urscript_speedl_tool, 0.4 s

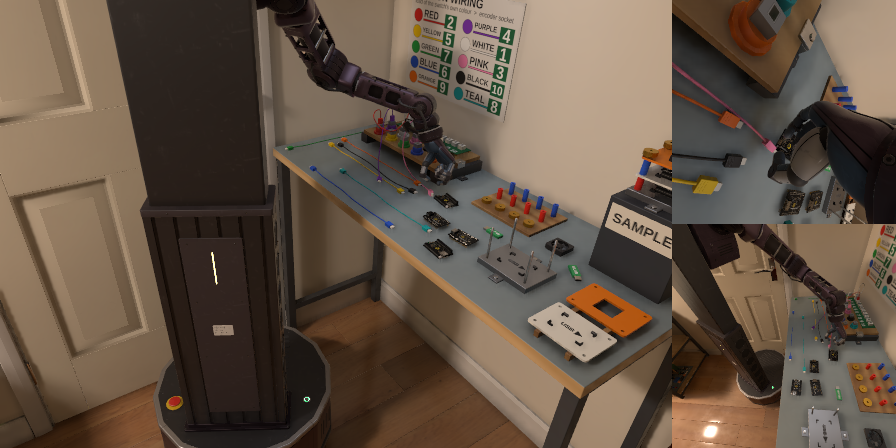R 257 615 1184, -28 84 -46, 92 37 12, 11, tips 14 23 91, 14 57 91, 5 36 62, -8 34 55, -18 33 50. Base. Camera 1446, 0 53 85, 100 -1 0

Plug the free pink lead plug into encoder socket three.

speedl(in_tool([-0.007, -0.006, -0.017, -0.13, -0.03, -0.04]), a=5)
rq_move(218)
set_thumb([0.000, 0.000, 0.000])
set_index([0.000, 0.000, 0.000])
set_middle([0.000, 0.000, 0.000])
set_ring([0.000, 0.000, 0.000])
set_little([0.000, 0.000, 0.000])
set_base([0.000, 0.000, 0.000])
